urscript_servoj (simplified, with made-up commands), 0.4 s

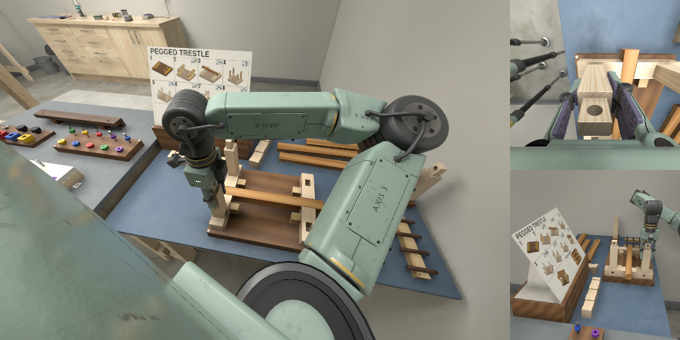R joints 13 109 -69 133 -62 91 13, 385 272 171, 0 0 -100, 93 36 0, 39. Torso joints 607. Base. Head 31 49. Camera 223 41 574, 56 34 -75, 52 -85 0
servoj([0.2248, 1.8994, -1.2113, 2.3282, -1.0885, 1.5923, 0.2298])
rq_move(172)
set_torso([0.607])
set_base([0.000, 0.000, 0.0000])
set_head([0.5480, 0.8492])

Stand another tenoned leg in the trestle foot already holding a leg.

servoj([0.2261, 1.9064, -1.1949, 2.3196, -1.0731, 1.6018, 0.2267])
rq_move(140)
